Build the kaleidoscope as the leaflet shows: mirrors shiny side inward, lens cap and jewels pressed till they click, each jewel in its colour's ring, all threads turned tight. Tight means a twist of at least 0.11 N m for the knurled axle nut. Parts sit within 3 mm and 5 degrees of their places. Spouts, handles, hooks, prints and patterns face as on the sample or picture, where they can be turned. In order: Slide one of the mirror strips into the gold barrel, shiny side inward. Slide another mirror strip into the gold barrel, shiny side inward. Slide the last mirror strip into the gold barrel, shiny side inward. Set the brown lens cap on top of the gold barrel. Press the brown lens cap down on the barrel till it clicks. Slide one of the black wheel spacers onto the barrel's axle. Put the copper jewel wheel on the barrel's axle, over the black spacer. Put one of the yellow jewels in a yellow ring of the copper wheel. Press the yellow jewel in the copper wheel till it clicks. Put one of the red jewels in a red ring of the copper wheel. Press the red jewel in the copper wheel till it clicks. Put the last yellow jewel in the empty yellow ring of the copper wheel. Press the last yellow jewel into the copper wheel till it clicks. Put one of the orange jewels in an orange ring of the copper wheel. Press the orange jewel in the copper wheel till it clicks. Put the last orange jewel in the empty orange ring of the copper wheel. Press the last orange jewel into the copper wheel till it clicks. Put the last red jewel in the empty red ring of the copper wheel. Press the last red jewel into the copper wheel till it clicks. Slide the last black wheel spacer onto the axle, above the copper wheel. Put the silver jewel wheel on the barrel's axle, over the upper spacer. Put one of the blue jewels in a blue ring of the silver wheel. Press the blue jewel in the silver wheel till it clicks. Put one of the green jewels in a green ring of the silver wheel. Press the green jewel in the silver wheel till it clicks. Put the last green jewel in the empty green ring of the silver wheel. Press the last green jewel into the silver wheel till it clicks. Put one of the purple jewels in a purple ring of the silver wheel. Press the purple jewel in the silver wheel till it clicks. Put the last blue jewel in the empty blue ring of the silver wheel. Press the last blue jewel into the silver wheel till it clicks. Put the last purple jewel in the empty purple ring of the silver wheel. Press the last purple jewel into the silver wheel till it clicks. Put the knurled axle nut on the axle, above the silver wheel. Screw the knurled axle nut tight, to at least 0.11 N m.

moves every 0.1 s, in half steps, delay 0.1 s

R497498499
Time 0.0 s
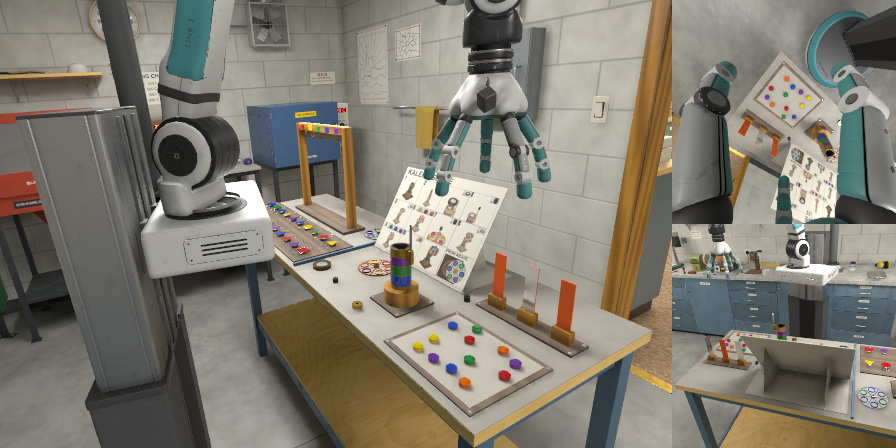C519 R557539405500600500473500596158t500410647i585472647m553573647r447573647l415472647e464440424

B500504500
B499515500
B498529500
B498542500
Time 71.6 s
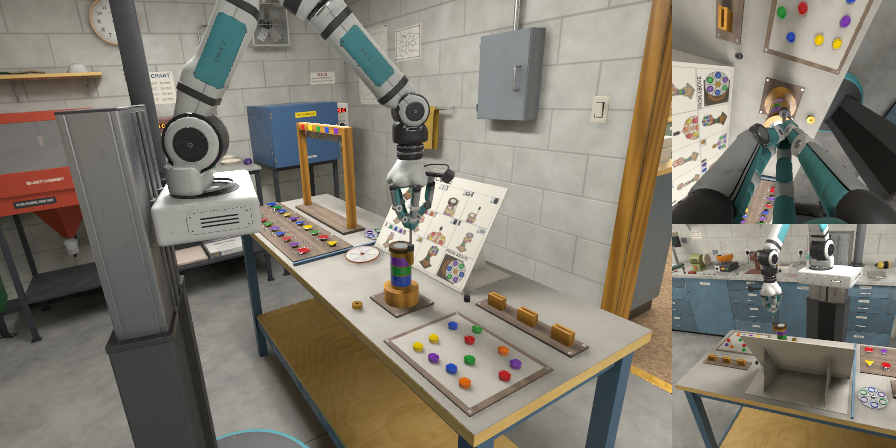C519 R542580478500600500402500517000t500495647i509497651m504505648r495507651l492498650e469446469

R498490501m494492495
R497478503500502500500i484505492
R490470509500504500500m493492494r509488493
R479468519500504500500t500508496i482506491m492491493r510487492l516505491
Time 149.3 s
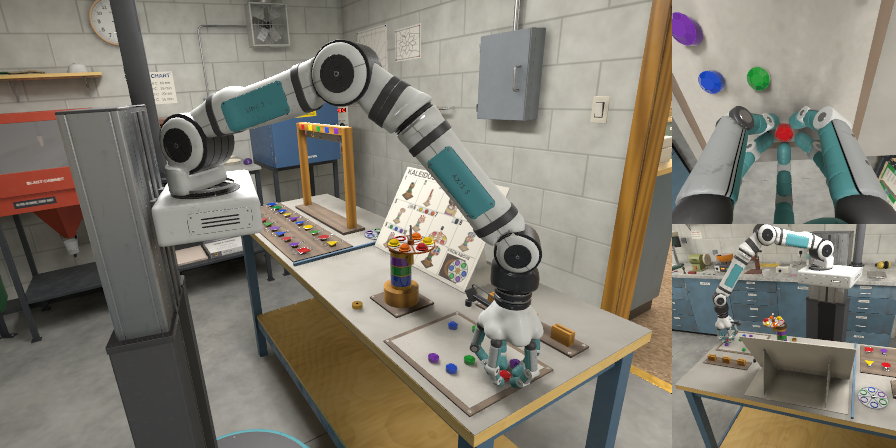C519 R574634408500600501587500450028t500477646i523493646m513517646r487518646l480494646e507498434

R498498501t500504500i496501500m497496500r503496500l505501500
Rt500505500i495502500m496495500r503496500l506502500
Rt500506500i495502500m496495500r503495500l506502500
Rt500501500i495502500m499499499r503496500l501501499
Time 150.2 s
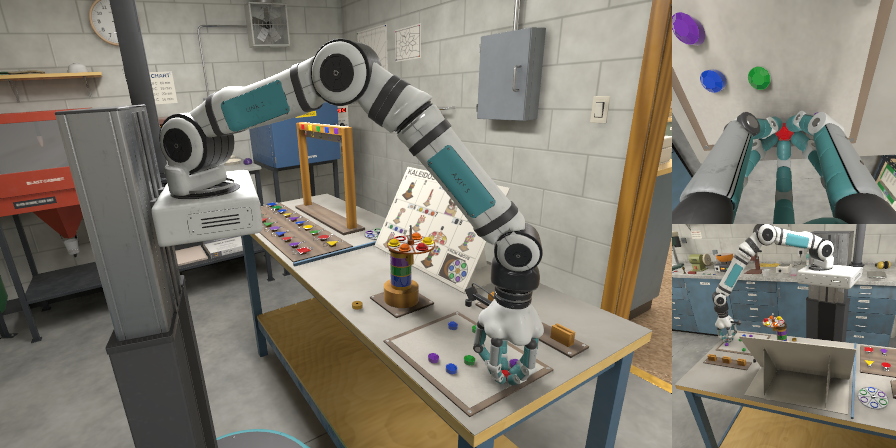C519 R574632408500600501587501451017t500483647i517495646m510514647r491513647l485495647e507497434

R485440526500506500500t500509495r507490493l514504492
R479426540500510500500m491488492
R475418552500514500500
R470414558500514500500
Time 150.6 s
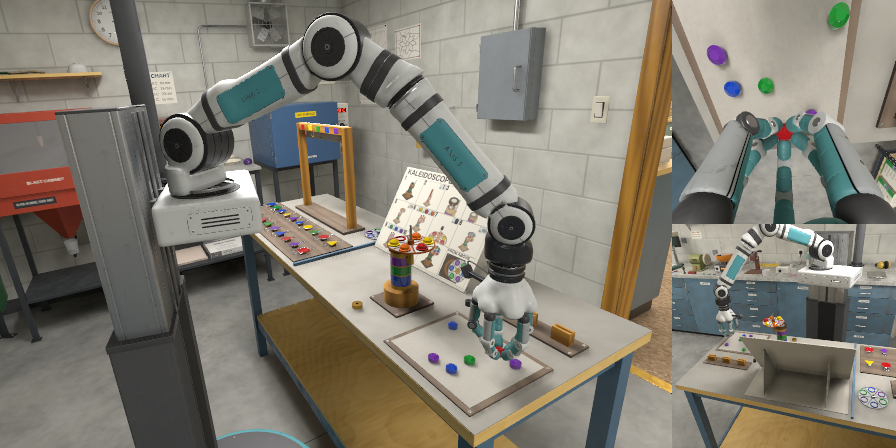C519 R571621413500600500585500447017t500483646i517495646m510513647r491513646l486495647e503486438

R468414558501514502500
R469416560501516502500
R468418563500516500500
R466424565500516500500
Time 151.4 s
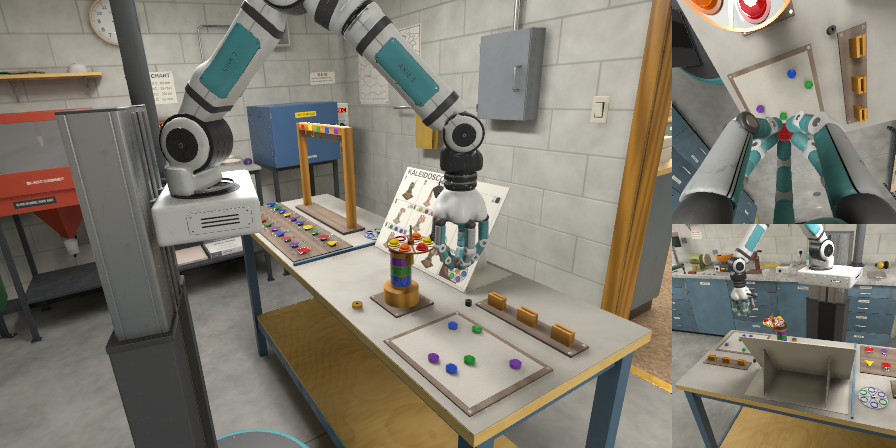C519 R558587441500600500571500429016t500483646i517495646m510513647r491513646l486495647e483456455

R456458585502516499500
R455466588501516502500
R453472590501514502500
R453474590501514502500
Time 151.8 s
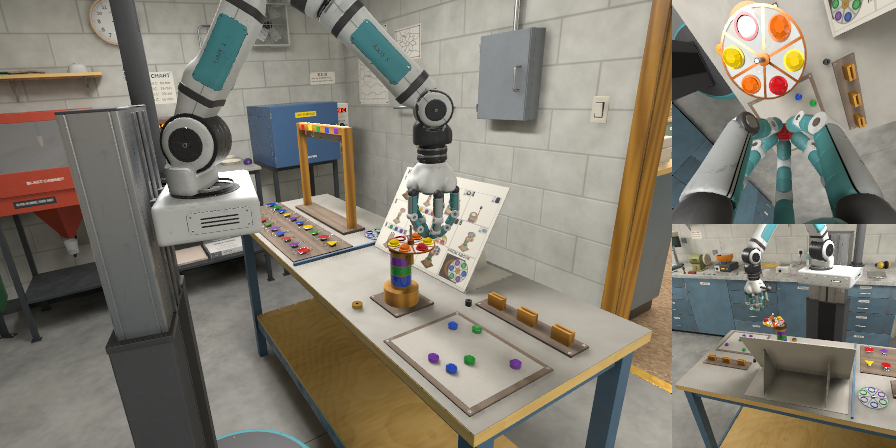C519 R548578460500600500561500421016t500483646i517495646m510513647r491513646l486495647e472448463

R455476588502514499500
R461486575502514499500
R468498558503512501500
R481512533501508502500
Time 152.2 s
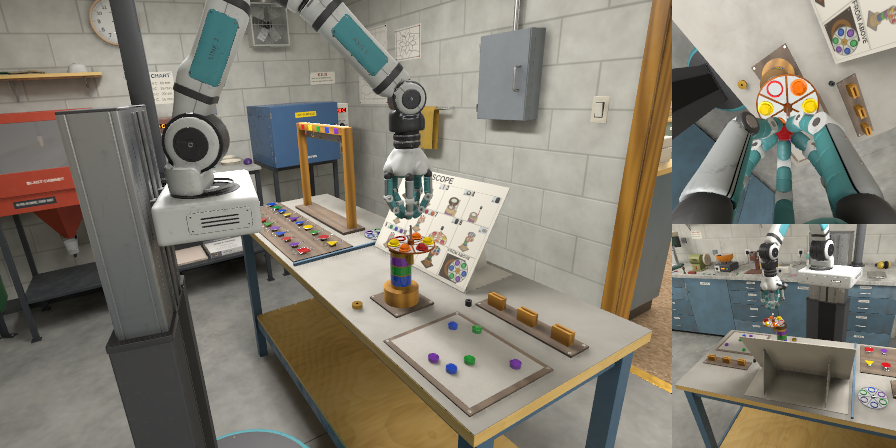C519 R539574479501600500553499415016t500483646i517495646m510513647r491513646l486495647e463444469

R490520514500506500500
R496516501502504499500
hold
hold
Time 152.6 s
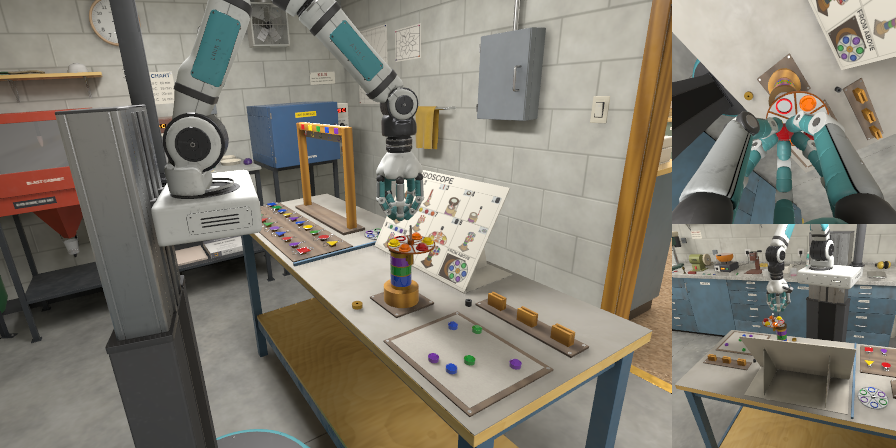C519 R536577484500600500548500413016t500483646i517495646m510513647r491513646l486495647e464444471

hold
hold
hold
R499500496
hold
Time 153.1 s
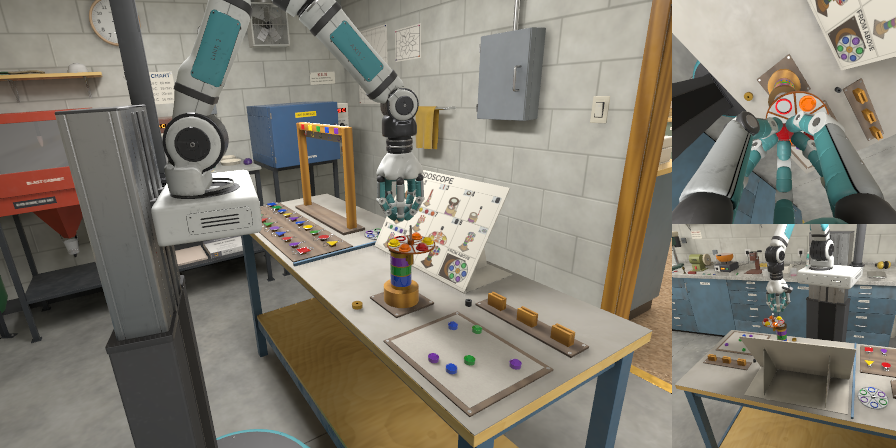C519 R537577484500600500548500413016t500483646i517495646m510513647r491513646l486495647e464444471

hold
hold
R499510503
R499526509500498500500
R499546511
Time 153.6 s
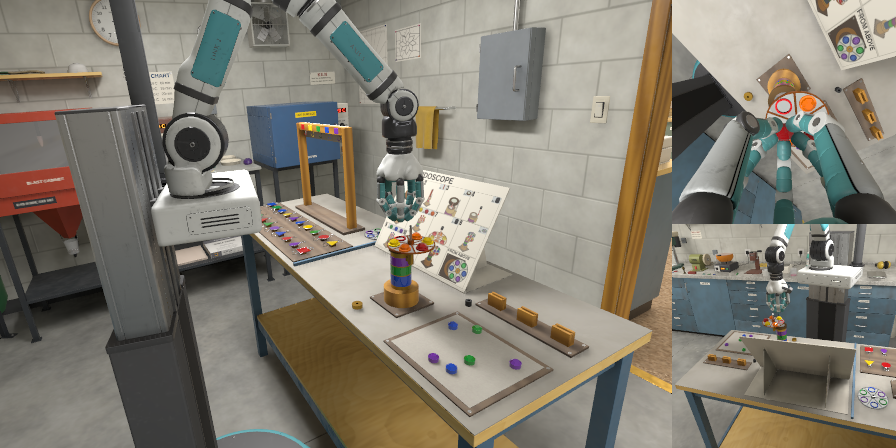C519 R537578484500600500548500413016t500483646i517495646m510513647r491513646l486495647e465444471

R497556511500498500500
R497546505500498500500
R498528501t500507497i491502496m493490494r505493496l510503495
R499512498500504500500t500502499i497501499m498497498r502498499l504501498
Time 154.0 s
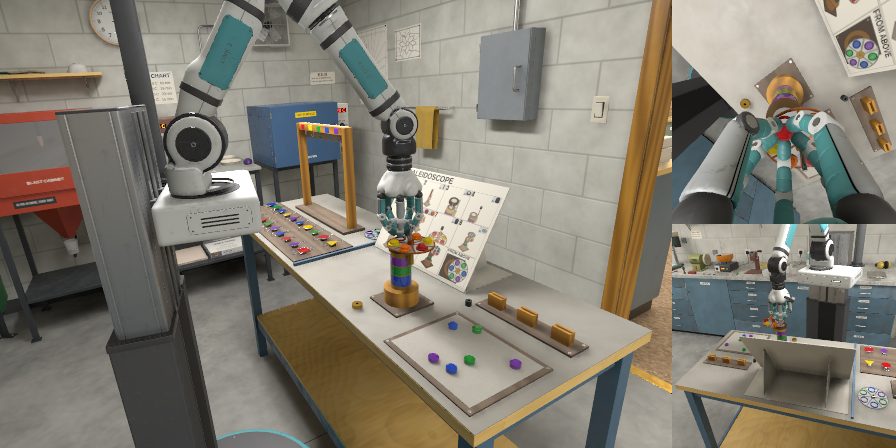C519 R537589486500600500550500413017t500483646i517495646m510513647r491513646l486495647e473449473

R500504500500506500500t500499500i501500500m500501500r500501500l499500500
Rm500501500
R499498498502502499500m500501500r499500500
Rt500499499i501500499m500501499r499500499l499500499
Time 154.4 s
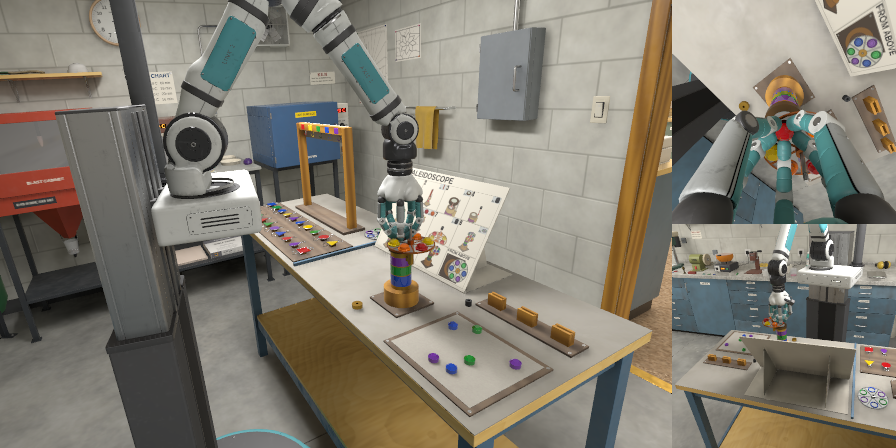C519 R537591487500600500548500412020t500482647i518494647m511515648r490514647l484495647e473449474

Rt500497499i502499499m501502499r498502499l498499499
Ri503499500m502502500
Rt500499500i502499500m501501500l498499500
R497490499i500500501m501501500l497499500
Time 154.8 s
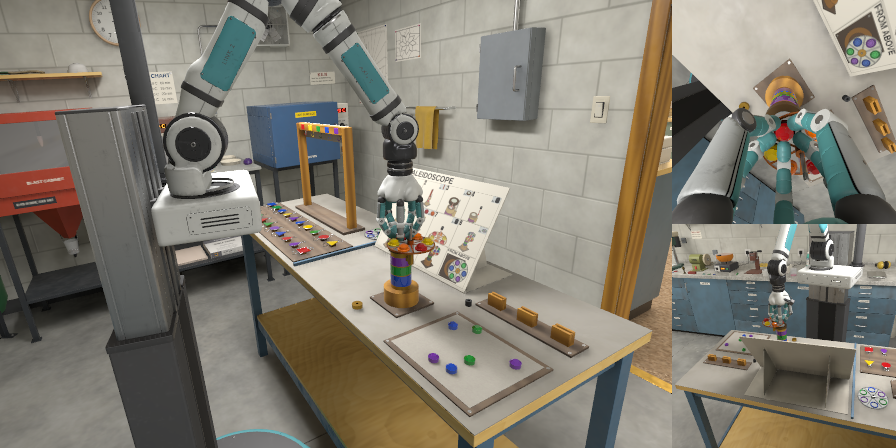C519 R537591486500600500547501412024t500479646i520494646m512516647r489515646l483494646e473449473

R497482499m498498500r500499501l502501500
R499480498t500504501i496501501m497495500r502497501l505502500
R499482498t500507501i493502500l505502500
R499488498t500505500i495502500m496495499r503496500l505502500
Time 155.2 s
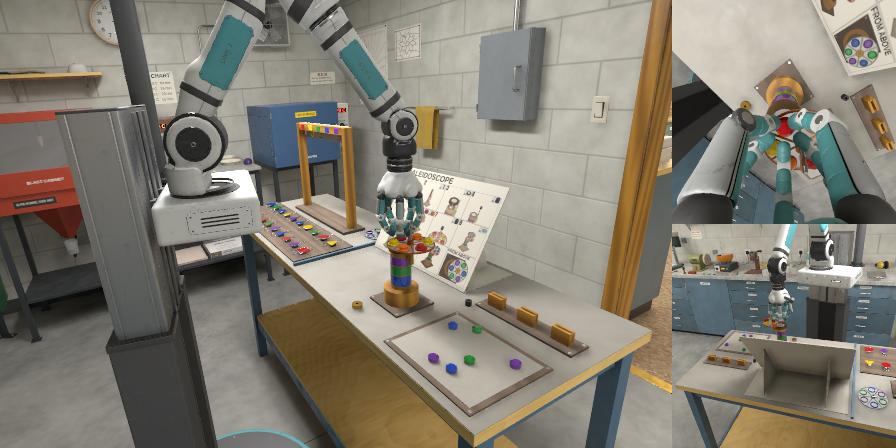C519 R537588487500600500547501412023t500480646i520494647m511515647r489515647l483494647e472448473

Rt500506500i494502500m497496500r504495500l504501500
Rt500504498i495502497m496496497r504496497l505502497
R499502496t500512493i484505490m490486490r510487490l516505490
R499506496t500501499i498501499m499499499r501499499l501500499
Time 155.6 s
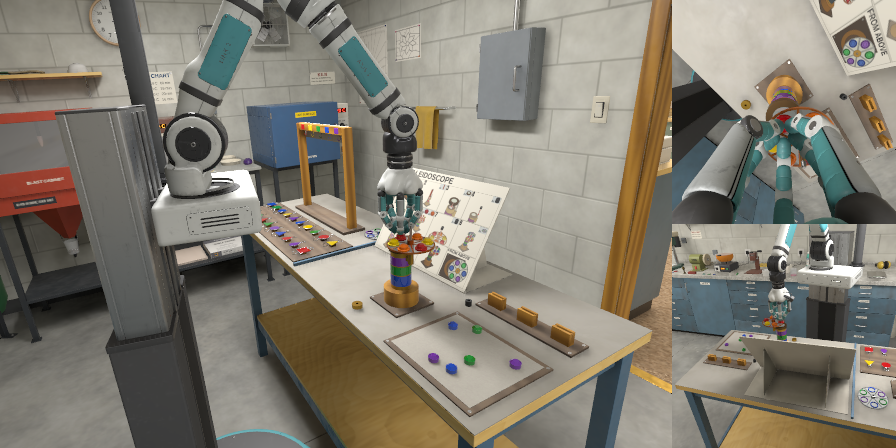C519 R537587487500600500547501412009t500487647i513496647m507510647r492511647l488496646e471448473

R497512499t500502500i497501499m498498499r502497499l503501499
R497514499t500501500
R497516499
R499518498t500500501i500500501m501502501r500500501l498499501
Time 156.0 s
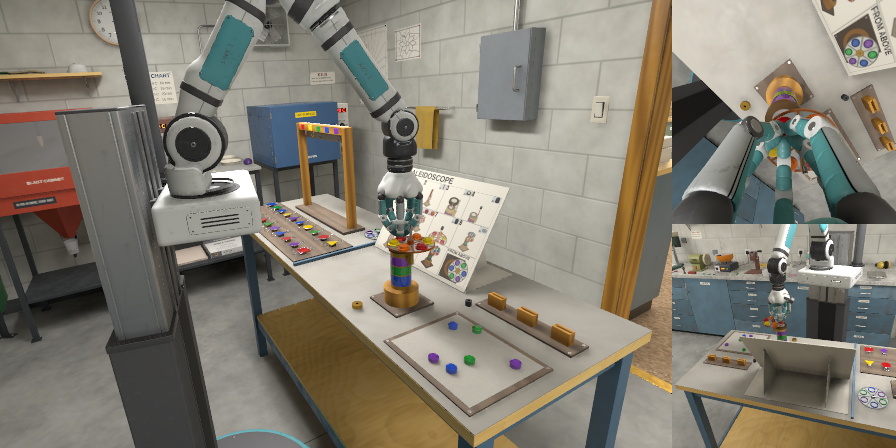C519 R537589486500600500547501412006t500489646i511496646m506509646r493509646l489497646e472449473

R497524499t500502499i498501499m499498499r502498499l502501499
R496530499t500505497i494502496m496495497r504494496l506502497
R495532497
R497532497t500504498r504494496
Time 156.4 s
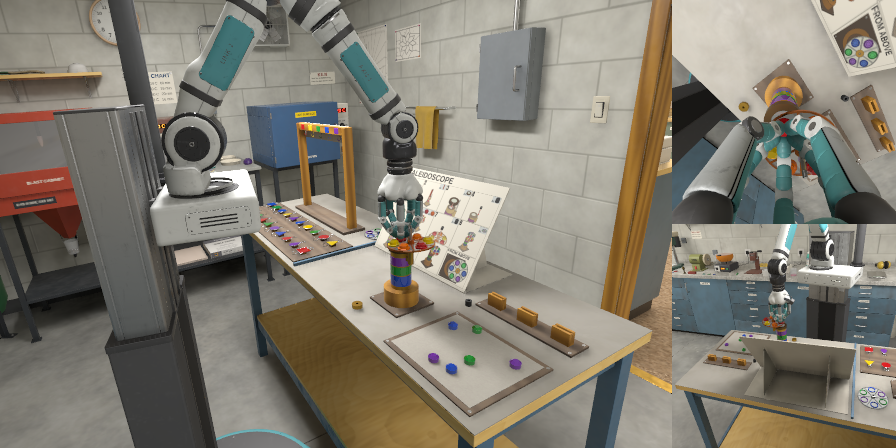C519 R537590487500600501547500412007t500489646i512497646m507510646r493510646l488496645e473449474

hold
hold
hold
R497516497
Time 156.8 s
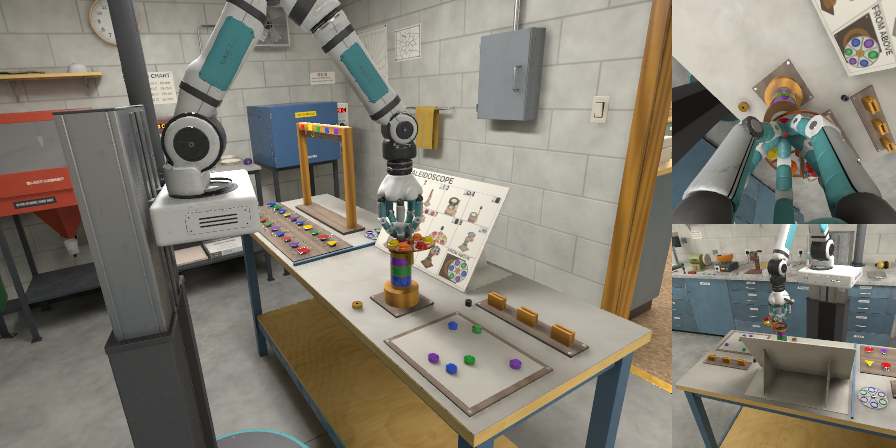C519 R537590487500600500547500412007t500489646i513496646m507509646r493509646l489496645e474449474

R497496497
R496464495
R497434490
R495434485499500498500t500498501i500500501m501501501r499501501l499499501
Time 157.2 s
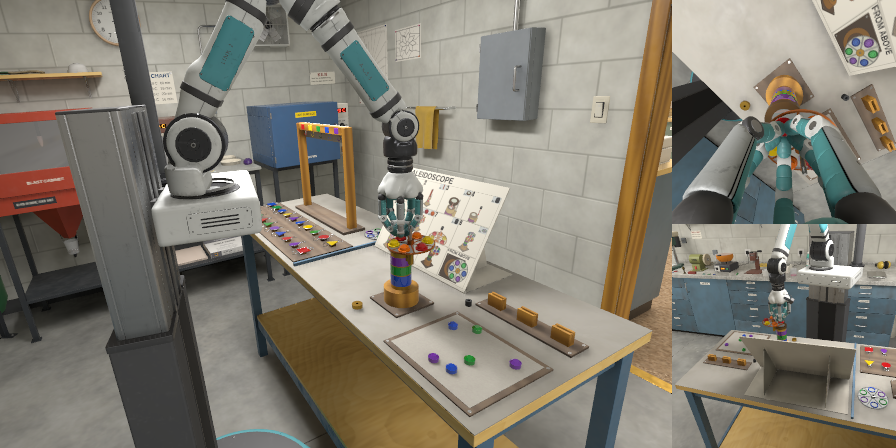C519 R537585486499600500547501412005t500490645i511496645m506508645r494509646l490497645e468446472

R494456481
R496480489i500500501
R501492496
hold
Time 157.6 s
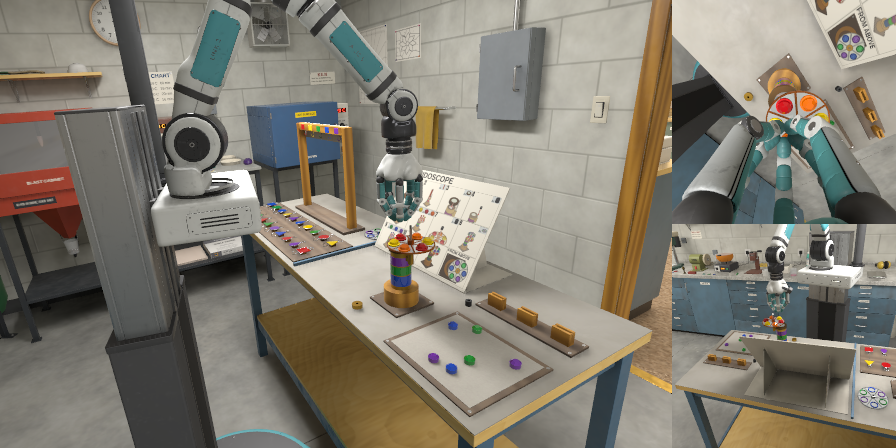C519 R536577483500600500547500412009t500488647i512496647m508510647r493510647l488496646e464444471

hold
R499488498500496500500t500498500i501500500m501501500r499501500l498500500
R505478496500490500500t500495500i504499500m503504500r497504500l495499500
R525480494500484500500t500492500i508498500m505507500r495507500l492498500
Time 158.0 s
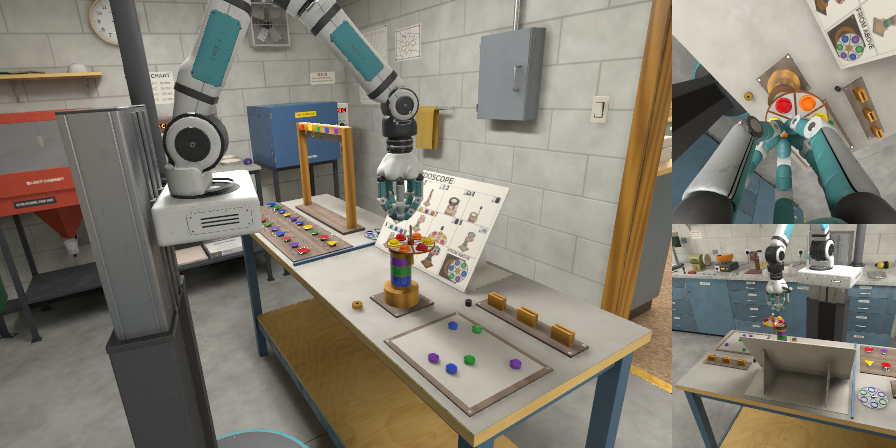C519 R537576484500600500548500412010t500487647i513496647m508510647r492510647l488496646e463444471

R548490491500478500500t500490500i510497500m506509500r494509500l490497500
R572504488500474500500t500492500r495507500
R587516483500470500500i505498500
R591528483500468500500
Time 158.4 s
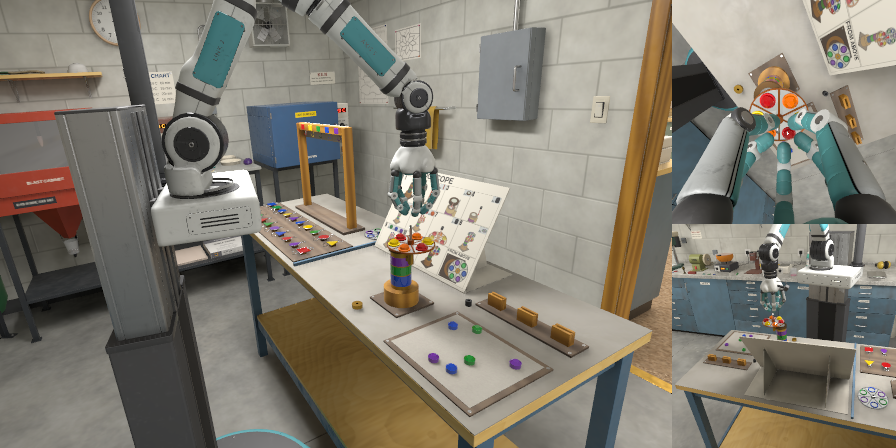C519 R547574482500600500561500421029t500477647i521493646m513518646r487518646l479493646e469447471

R589534484500466500500m501501500
R581546485500464500500
R574558487501462497500
R560572489501462497500
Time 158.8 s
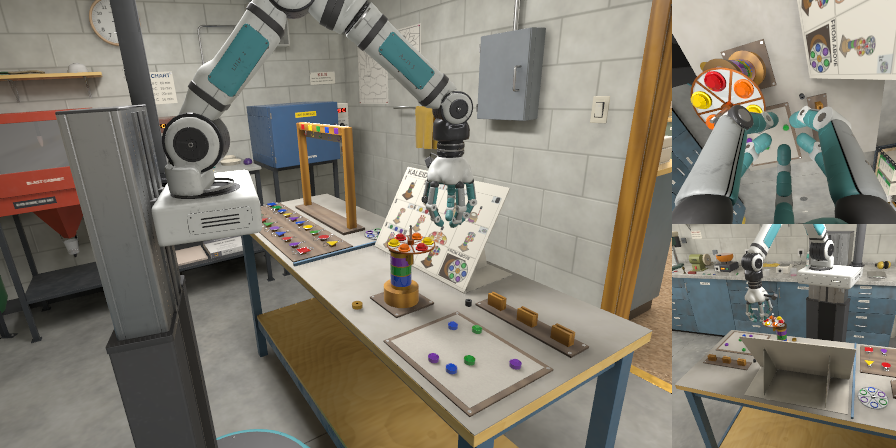C519 R566582479499600500579501439033t500475647i523492646m515520647r486520646l477493646e486458471

R548582491501462497500
R532590494499462498500
R518594496499464498500
R506592498499470498500
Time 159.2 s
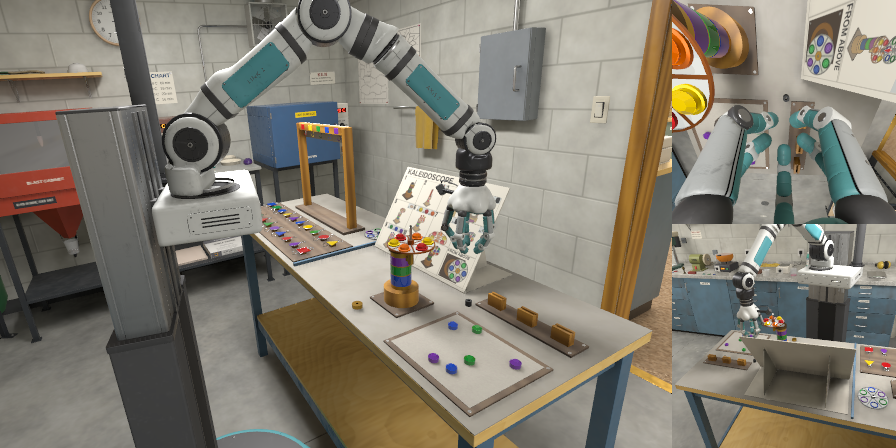C519 R577600477499600500593501464034t500475647i523492646m515520647r486520646l477493646e499472471

R499584498501476497500
R497562499501484497500
R497536499
R497514499
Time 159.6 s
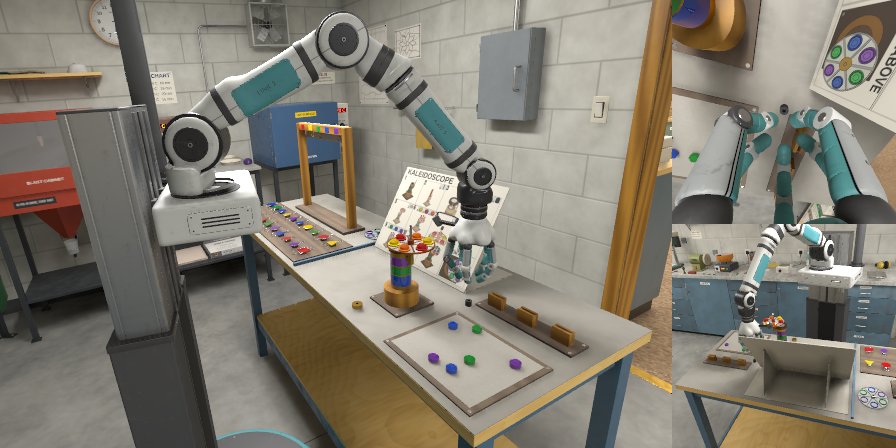C519 R578618477500600500598500482034t500475647i523492646m515520647r486520646l477493646e507484471

hold
hold
R497514499500502500500t500502500i499500500m499499500r501499500l501500500
R497532499t500502499i498501499m498498499r501498499l502500499
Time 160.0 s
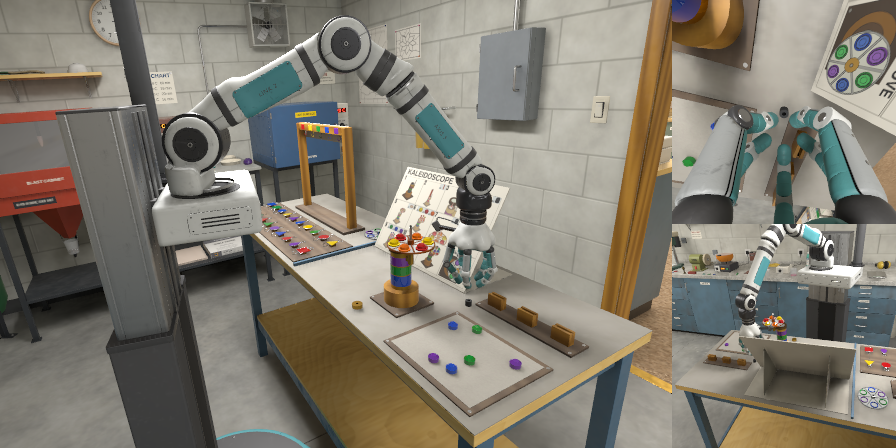C519 R578620477500600500598500482034t500475647i523492646m515520647r486520646l477493646e507485471

R496552499500502500500t500505498i493502497m496494497r504494497l506502497
R496560499500502500500t500501500i498501500m499498500r501499500l502500500
R496552499t500502499i498501499m498498499r502498499l502501499
R497534499t500499501i502499502m501502502r499502502l497499502
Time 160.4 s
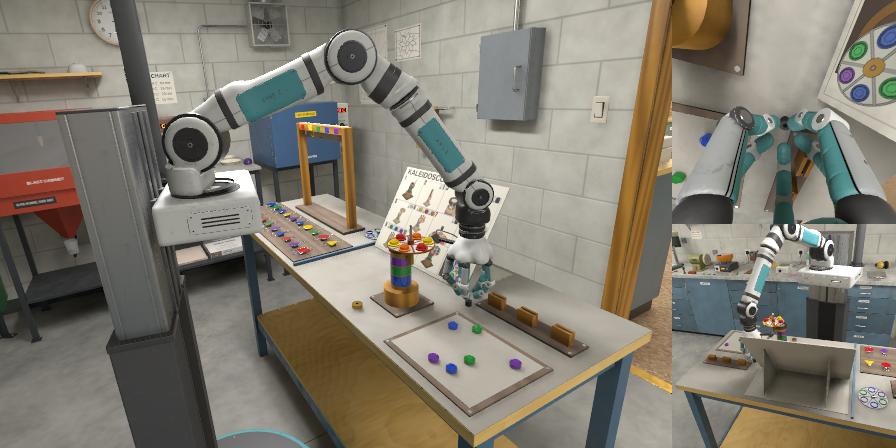C519 R578630477500600500598500480025t500479645i519494645m512516645r488516645l480494645e510491471

R497514499t500502501i498500501m499499501r501499501l501500501
R497502499500498500500t500503501i498501501m499498501r501498501l502501501
Rt500504500i496501500m497496500r502496500
Rt500505500i495502500m497496500r503496500l504501500
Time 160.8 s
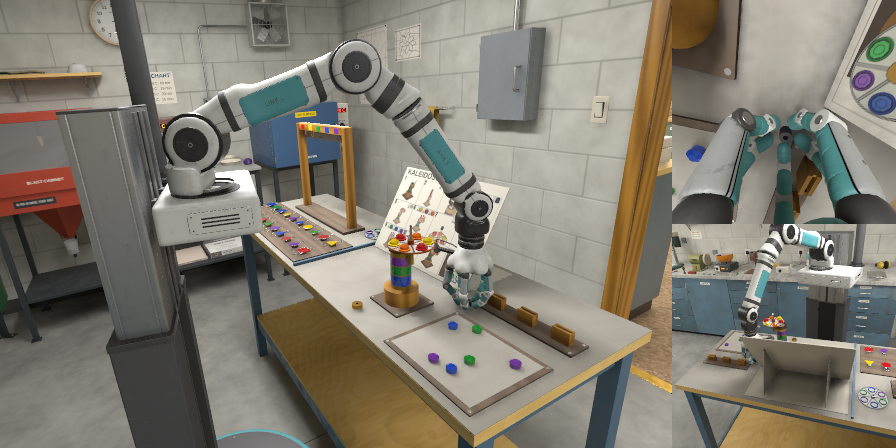C519 R577635477500600500598500481025t500480647i519494647m512517647r488517647l480493646e511494471

Rt500505500m497496500r503496500l504501500
Rt500504500i495502500m497496500r503496500l504501500
Rt500505500i495502500m497495500r503496500l504502500
Rt500503500i495502500m497495500r503496500l504502500
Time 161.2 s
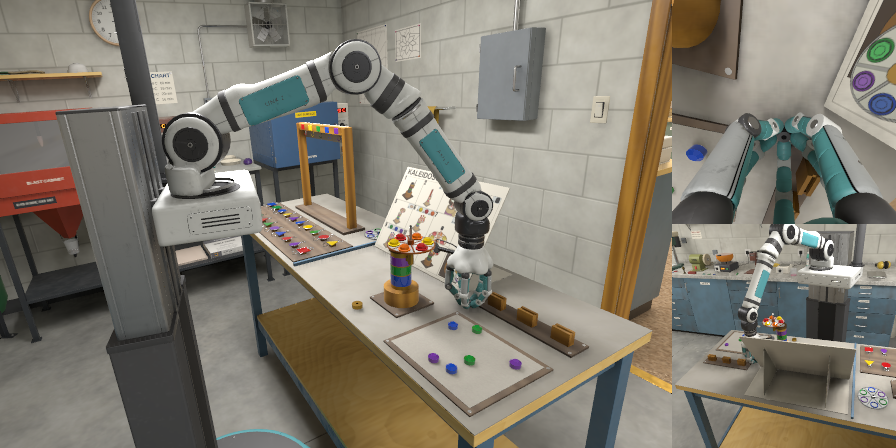C519 R577635477500600500598500481014t500485647i514495647m509512647r491512647l484495646e511494471

Rt500500499i500500499m500499499r500500499l502501500
R500488500t500504497i494502496m496495496r504495496l505501497
R500472500t500507495i490503493m493491493r507491493l509502494
R497450499t500510495i487504492m491489491r509489492l512504492
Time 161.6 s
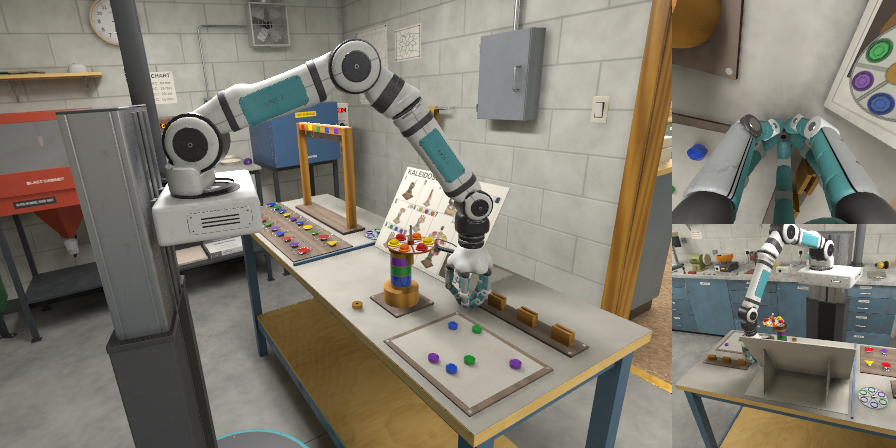C519 R578634477500600500598500481012t500486647i513496647m508511647r491512647l486495647e511494471

R497432499m492489493r508489493
R499414498i488504493l510504494
R499402498t500508496m492490493
R496396499
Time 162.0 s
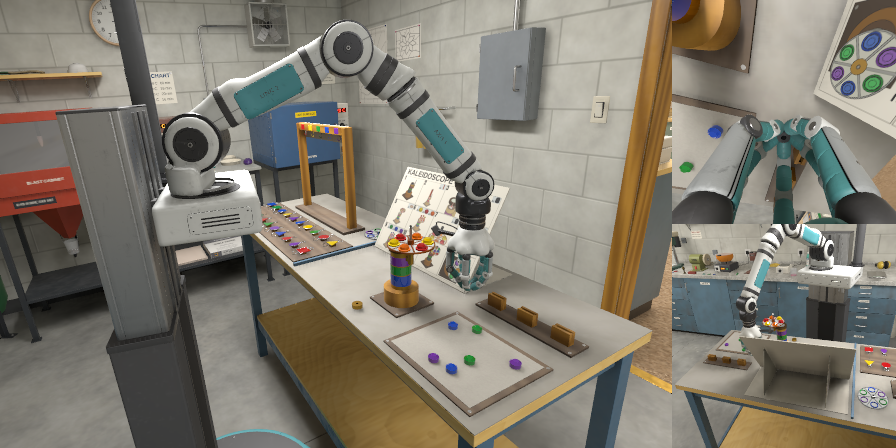C519 R578620477500600500598500481010t500487646i512496646m508510647r492511646l487496646e507484471

R489396499
R480398498
R467402496
R452408494
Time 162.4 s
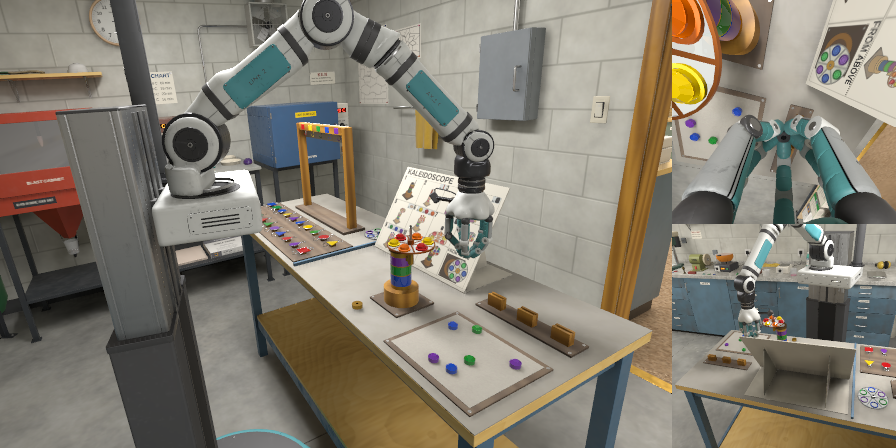C519 R576598477500600500598500481010t500487646i512496646m508510647r492511647l487496646e497470470

R439416494
R427428494
R416440493i488503494r508490493l511503494
R413454492
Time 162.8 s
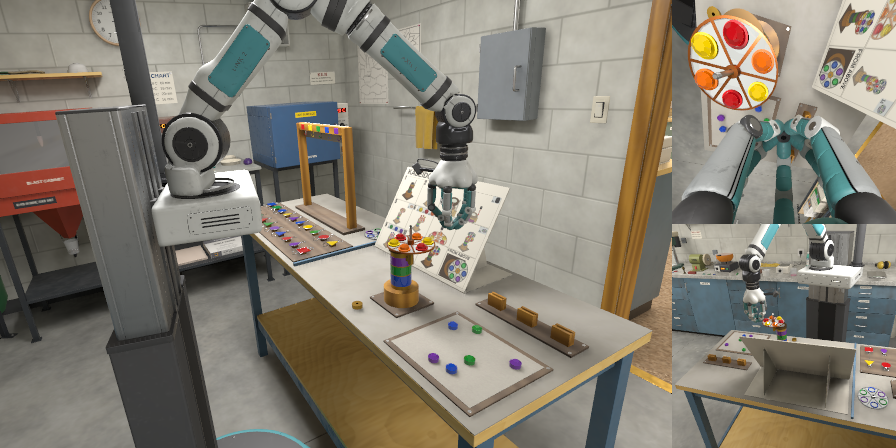C519 R563580476500600500598500481010t500487646i512496646m508510647r492511647l487496646e483455469

R418464493
R437476495
R459486496
R480494498
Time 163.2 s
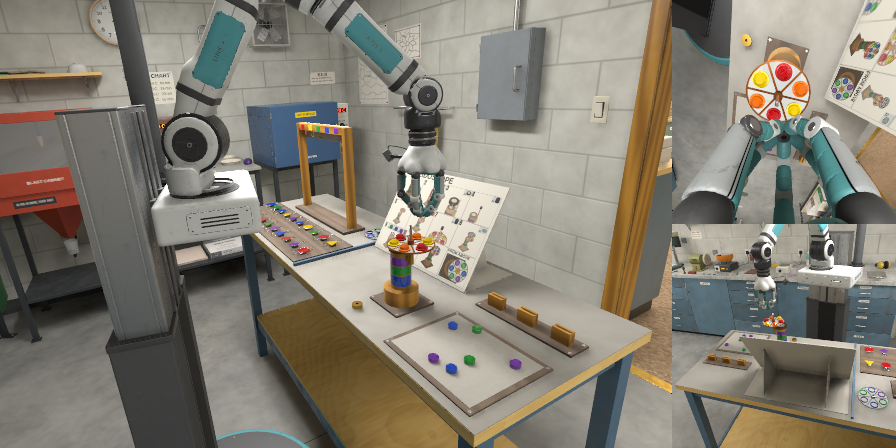C519 R547572475500600500598500481010t500487646i512496647m508510647r492511646l487495646e467446468

hold
hold
hold
R493506504
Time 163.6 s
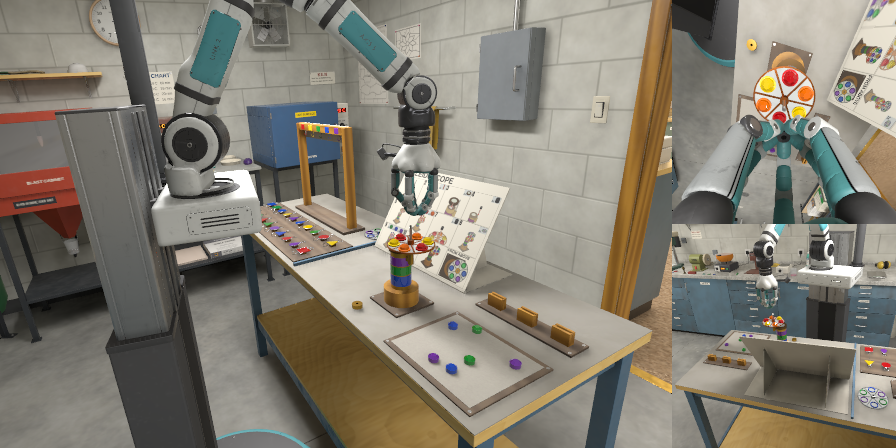C519 R544572475500600500598500481010t500487646i512496647m508510647r492511646l487495646e466445468

R487516511
R485526511
R488530510
R493526504
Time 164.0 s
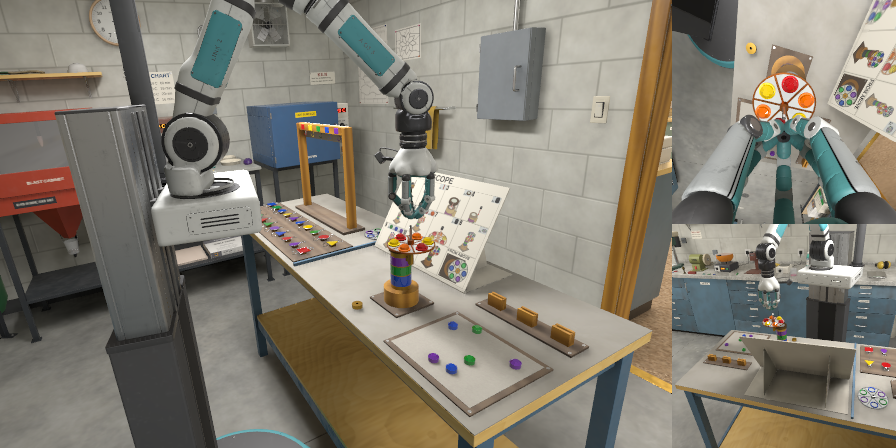C519 R543575477500600500598500481010t500487646i512496647m508510647r492511646l487495646e467445469

R496518501
R497514499t500509495i487502493m491490492l510504494
R497512499
R499510498
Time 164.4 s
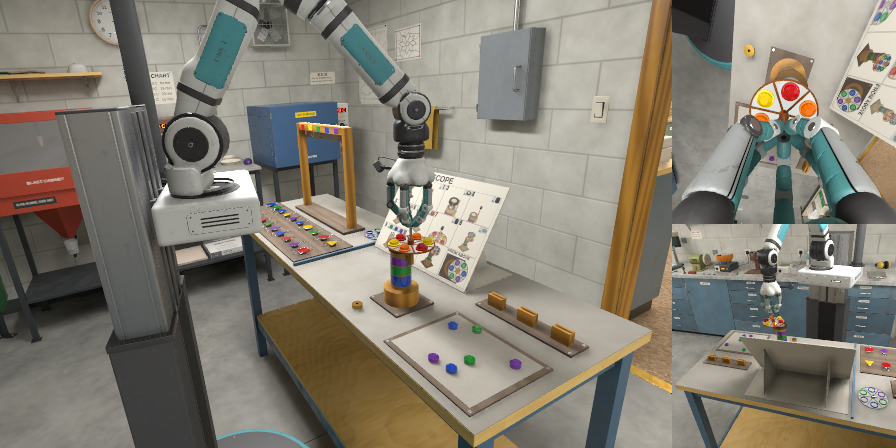C519 R542580478500600500598500481010t500487646i512496647m508510647r492511647l487495646e469446469

R499508498
hold
hold
hold
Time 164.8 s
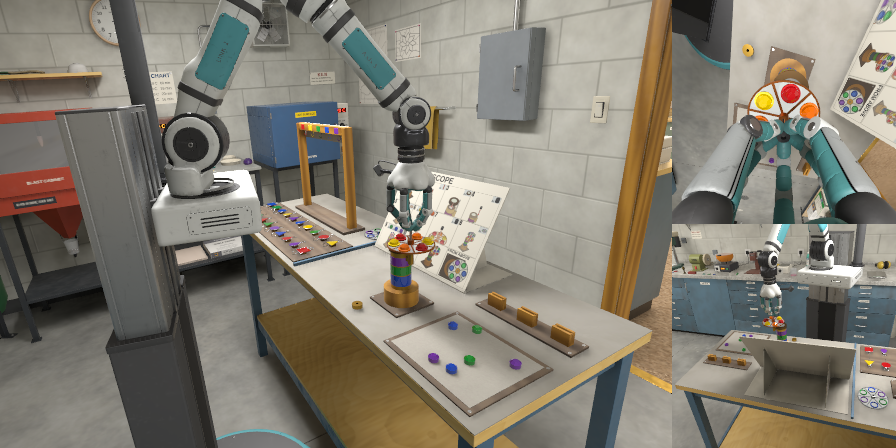C519 R542582478500600500598500481010t500487646i512496647m508510647r492511647l487496646e470447469

R497512499
R497524499t500507497i491502495m493493495r506493495l508502496
R499528498t500502499i497501499m498498499r502498499l503501499
R499522498t500499500i501500500m501500500r500501500l499500500
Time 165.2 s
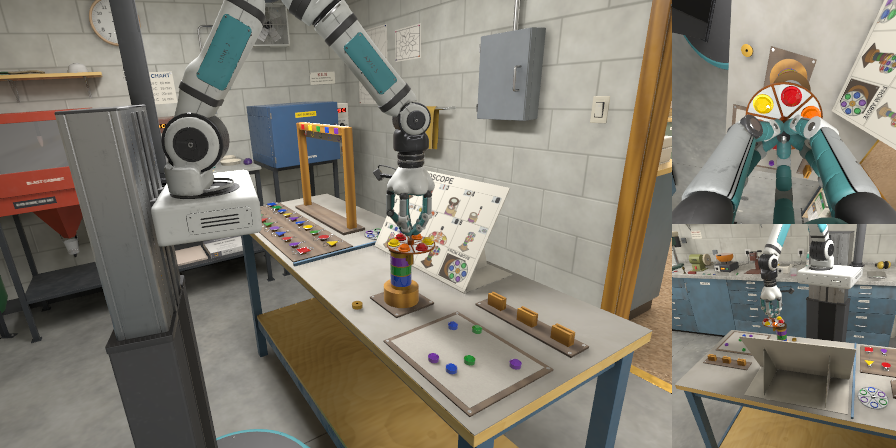C519 R542585478499600500598501481010t500487647i512496647m508510647r492511647l486495646e472448470

R497514497
R497506497t500499499m500501499r500501499l499500499
Ri501499499m500501499r499501499
Rt500497500i503499500m501503500r498502500l497499500
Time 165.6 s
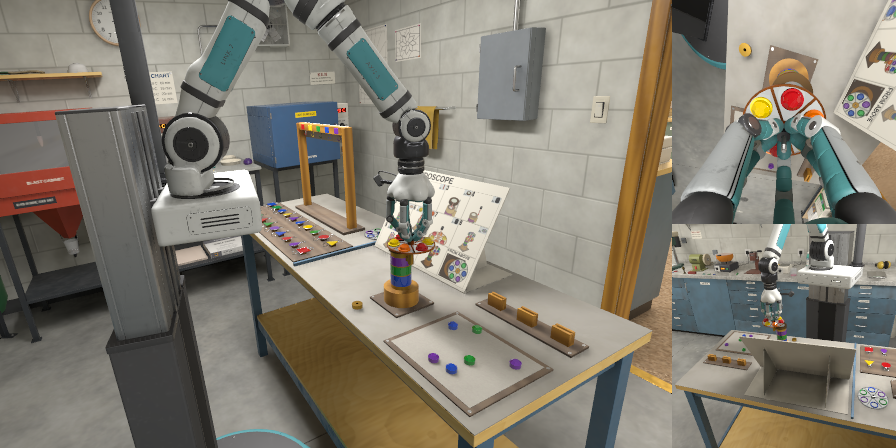C519 R542588478500600500598500481014t500485646i514496647m509511647r491512647l485495646e475450470

Rt500496500i504498500m502504500r497503500l496499500
Rl497499500
R499496498i503499500
R499484498m501501500l500500501
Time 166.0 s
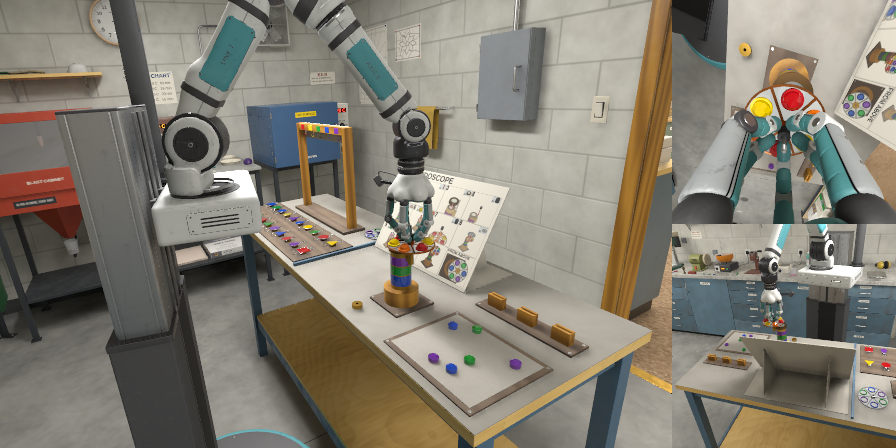C519 R542588478500600500598500481021t500481646i517494647m511515647r489515646l482494646e475450470

R499466498i501500500r500501500
R497442499499498498500
R497424503500496500500t500498500i502500500m501502500r499502500l498499500
R493428517500492500500t500494500i505499500m503505500r497505500l495498500
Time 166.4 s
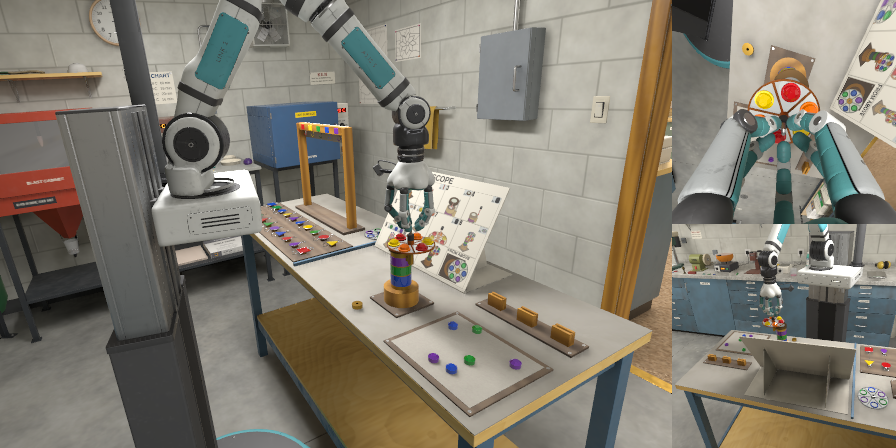C519 R542579478500600500598500482023t500481646i519494647m511516647r488516646l482494647e470447469

R488446535500488500500t500493500i506498500m504505500r496505500l494498500
R480476561500486500500
R472502582501486502500
R467516594501486502500
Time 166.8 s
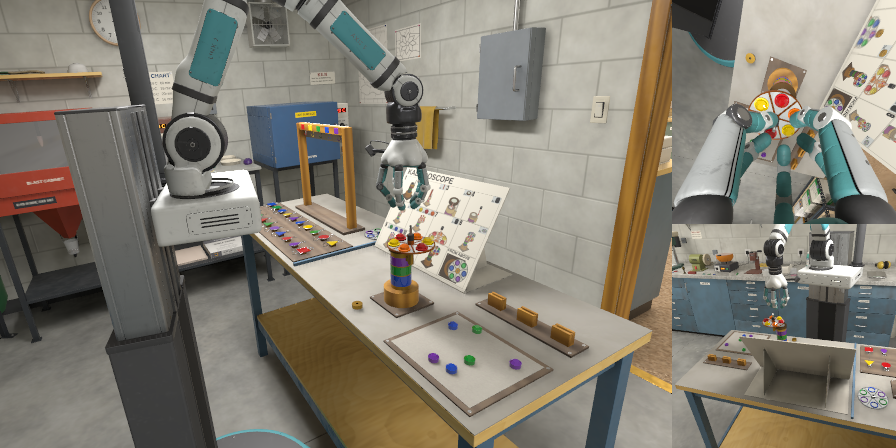C519 R539570488500600500600500491035t500474646i524492647m515520647r485520646l476492647e462443471

R466520599500486500500
R466520599502486499500
R468520596502486499500
R468520596502486499500
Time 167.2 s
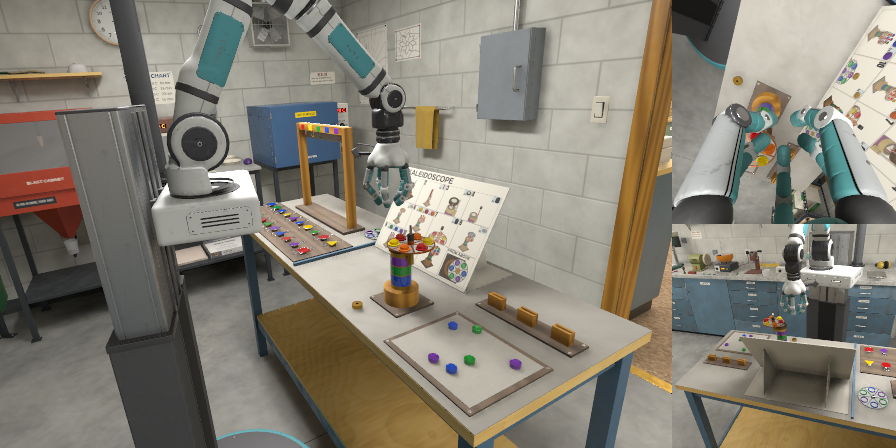C519 R532575510500600499600500501036t500474646i525492647m515521647r484521646l476492647e462444478

R468520598502486499500
R473520599503486501500
R477520600503486501500
R485520599502486499500
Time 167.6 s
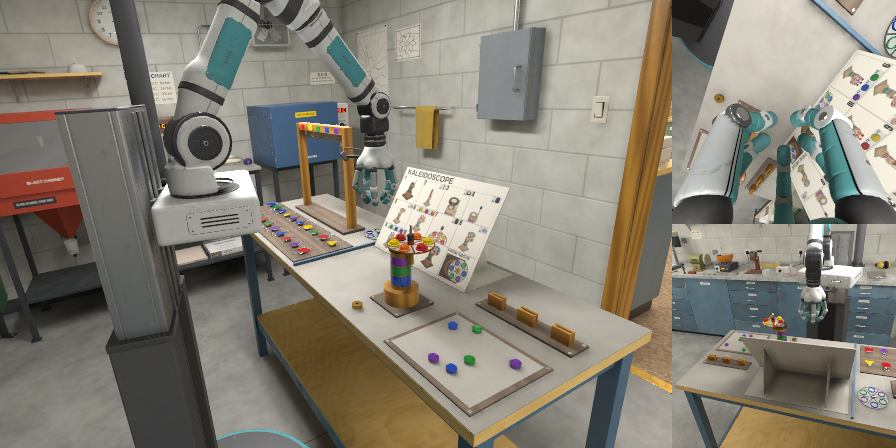C519 R526580532500600499599500512036t500474646i525492647m515521647r484521646l476492647e464447488

R490518600502486499500
R494518600502486499500
R501520601502486499500
R507520601502484499500
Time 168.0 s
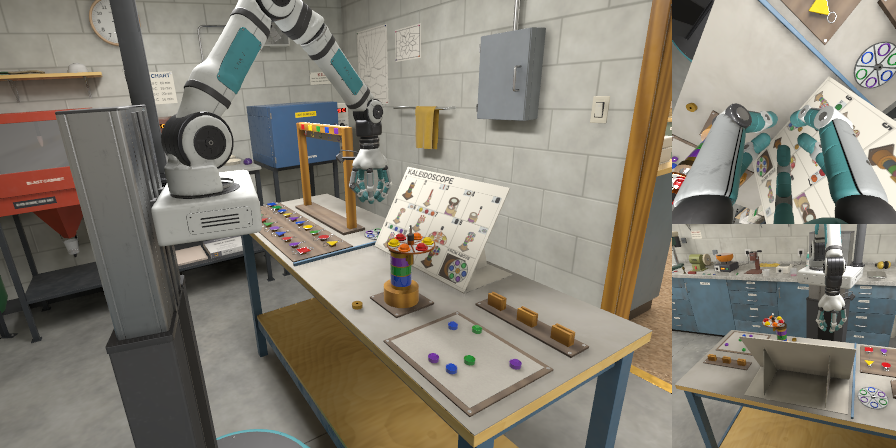C519 R524584554500600500597500522036t500474646i525492647m515521647r484521646l476492647e467454500

R511520601503484501500
R515518600501486502500
R519518599502486499500
R520520601502486499500
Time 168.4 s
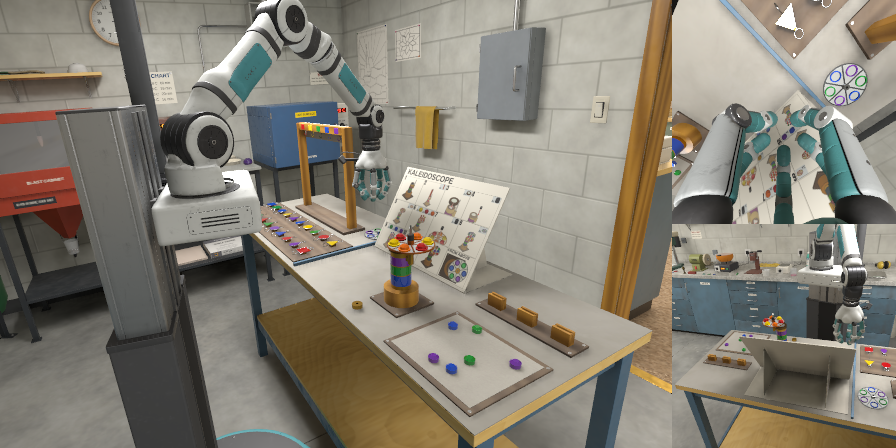C519 R527589577499600499594501533036t500474646i525492647m515521647r484521646l476492647e472465513

R520520601502486499500
R519520599502486499500
R520522596502486499500
R517536587502486499500
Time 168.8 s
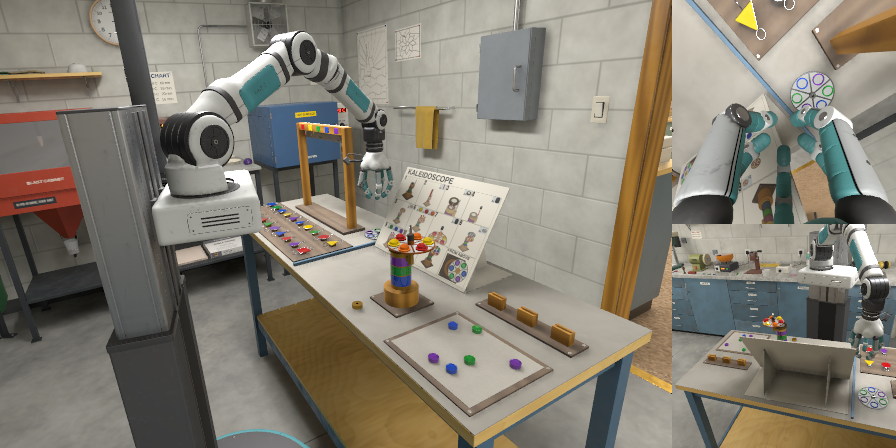C519 R532594599499600499590501543036t500474646i525492647m515521647r484521646l476492647e476482525

R515550573501486497500
R509568549501484497500
R505580528502486499500
R503570510502490499500
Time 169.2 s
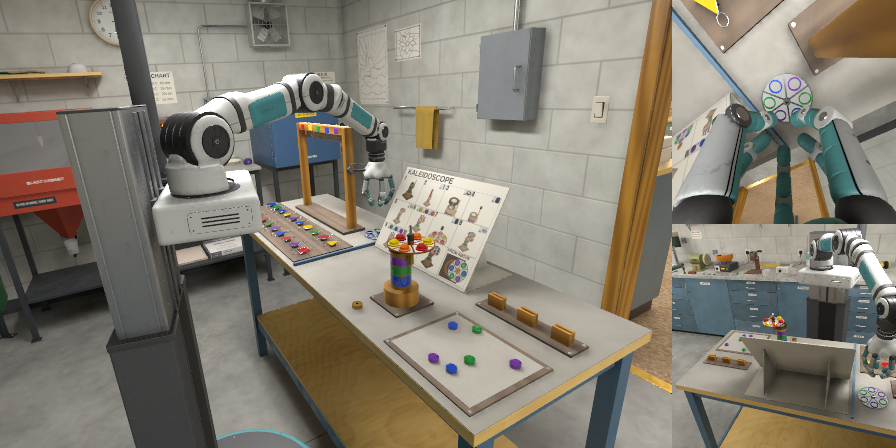C519 R535607613500600499585501553036t500474646i525492647m515521647r484521646l476492647e479505535

R501546502
R499520498
hold
hold
